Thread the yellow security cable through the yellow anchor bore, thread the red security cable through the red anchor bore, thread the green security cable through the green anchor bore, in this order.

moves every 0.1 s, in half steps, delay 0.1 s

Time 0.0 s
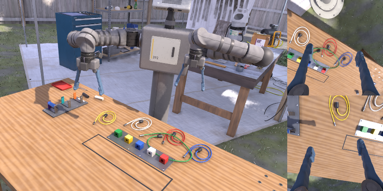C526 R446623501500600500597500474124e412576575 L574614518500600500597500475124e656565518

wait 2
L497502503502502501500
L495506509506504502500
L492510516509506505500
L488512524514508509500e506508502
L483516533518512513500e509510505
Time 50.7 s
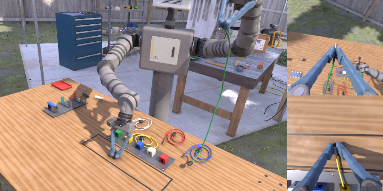C526 R487675447483593467411500546008e461606543 L568522429453562437420500560000e624552508

hold
hold
hold
hold
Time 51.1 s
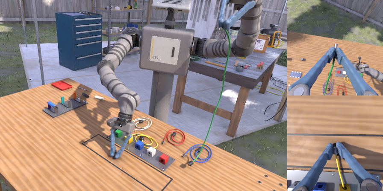C526 R487675447483593467411500546008e461606543 L568522429453562437420500560000e624552508

hold
hold
hold
hold
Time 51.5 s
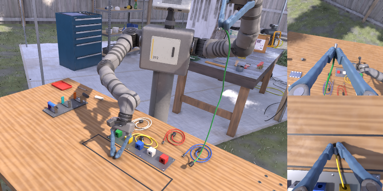C526 R487675447483593467411500546008e461606543 L568522429453562437420500560000e624552508

hold
hold
hold
hold
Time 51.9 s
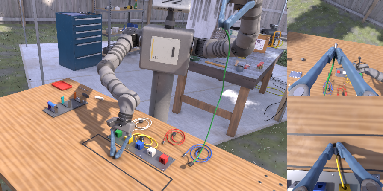C526 R487675447483593467411500546008e461606543 L568522429453562437420500560000e624552508

hold
hold
hold
hold
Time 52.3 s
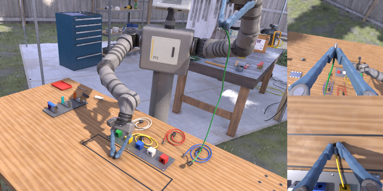C526 R487675447483593467411500546008e461606543 L568522429453562437420500560000e624552508

hold
hold
hold
hold
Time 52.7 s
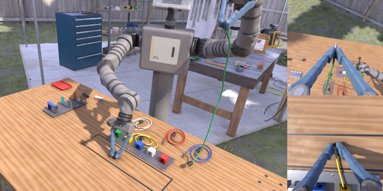C526 R487675447483593467411500546008e461606543 L568522429453562437420500560000e624552508

hold
hold
hold
hold
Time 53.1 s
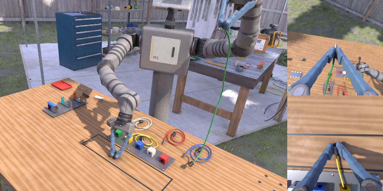C526 R487675447483593467411500546008e461606543 L568522429453562437420500560000e624552508

hold
hold
R500500500500500500518
hold
hold
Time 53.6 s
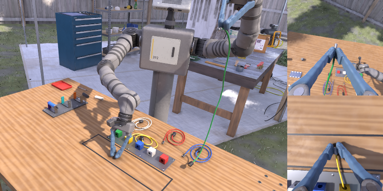C526 R487675447483593467411500546008e461606543 L568522429453562437420500560000e624552508

hold
hold
hold
R499488502
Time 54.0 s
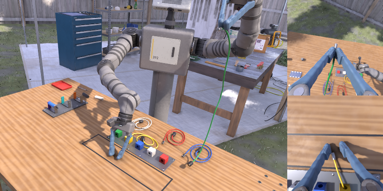C526 R487675447483593467411500546026e461606543 L568522429453562437420500560000e624552508

R501462506
R502428510 L493494502
R500398516 L482482506500498503500
R484388526e451446503 L463466511501494508500
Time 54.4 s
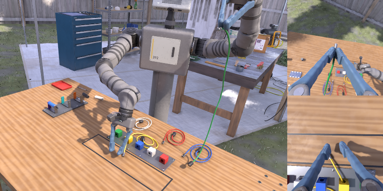C526 R487665448483593466411500546026e457602543 L567521430452561437420500560000e623551508

R462392539500502500500 L445452516501492511500
R436408556502504501500 L424442525501492514500
R415430567502506501500 L407438534502492517500
R402448574500506500500 L394444547502492520500
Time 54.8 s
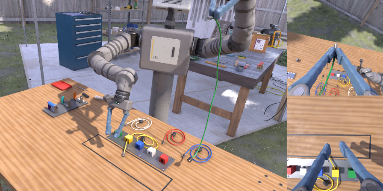C526 R480649455482592466412500547026e448596546 L557513433451559436418494557000e618547509

R394460578500506500500 L386456556503494518500
R390464580500506500500 L382472563504498517500
R390466580502506501500 L381486568503502515500
R390466580503508500500 L382494571504504514500
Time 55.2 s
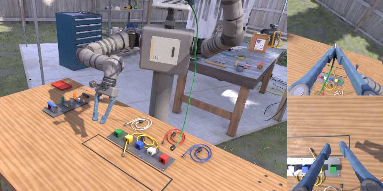C526 R460641470481592465413500550026e425592561 L535506444446554435418483554000e607542510

R391466578503508500500 L382500573506504515500e446504499
R390464580 L382500573507504514500
R391464578500506500500 L382500573507504514500
R392464580500506500500 L383500572507504514500
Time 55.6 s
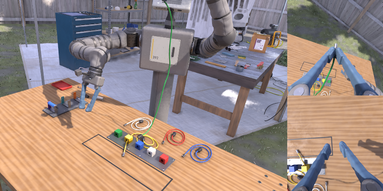C526 R441635484479592466415500553026e412588577 L515506457441552438420474555000e598542510

R391466578500508500500 L382498573507506514500
R391466578502506501500 L382498573507506514500
R391466578500506503500 L382498573507506514500
R394464578499506502500 L382500573507504514500
